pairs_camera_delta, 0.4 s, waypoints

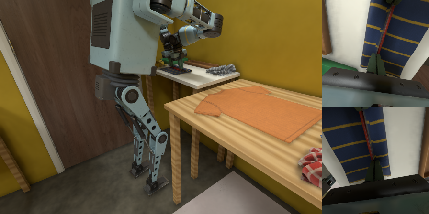R 151 -293 1238, 24 81 53, 82 -47 34, 2. L 87 -340 1340, 23 82 53, -82 45 -34, 2. Base. Camera 1127, -6 -89 -44

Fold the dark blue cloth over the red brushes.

R: position x=-3 y=+4 z=-1 rotation rx=-1.4 ry=-0.8 rz=+1.7 grip=+1 | L: position x=-4 y=+4 z=-1 rotation rx=-1.2 ry=-0.7 rz=+1.7 grip=+1 | base forward=+0 left=+0 turn_left=+0.0
